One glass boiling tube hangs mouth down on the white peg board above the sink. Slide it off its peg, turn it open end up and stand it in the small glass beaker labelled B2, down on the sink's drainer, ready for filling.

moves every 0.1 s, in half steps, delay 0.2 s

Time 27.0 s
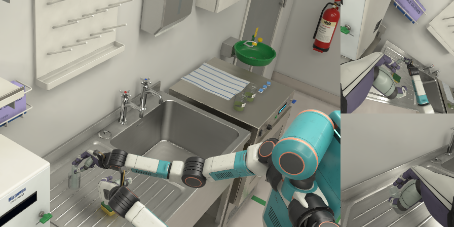C533 R449845655426565482477501597037t515520623i523572623m506572623r492528567l483530560e570808621 L497774562538534586589460477052t515486622i524419623m506419623r492469578l482468570e570763470

R532438494t500497500r500501503e536518527
R537430485r500501503l500502505e536516527
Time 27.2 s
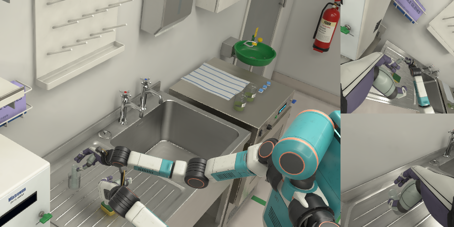C533 R452841655426565482477501597049t515515622i523578623m506579623r492529572l482531564e574810623 L497774562538534586589460477052t515486622i524419623m506419623r492469578l482468570e570763470

R539426478r500501503l500501502
R535430476l500501502
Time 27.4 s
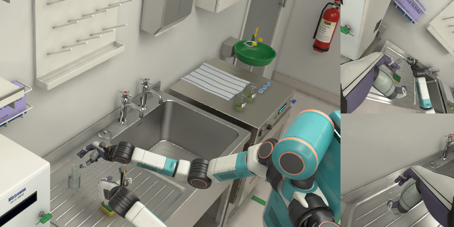C533 R455834655426565482477501597056t515512622i523583623m506583623r492530574l482531568e577812626 L497774561538534586589460477052t515486622i524419623m506419623r492469578l482468570e570763470

R529440478
R521454485
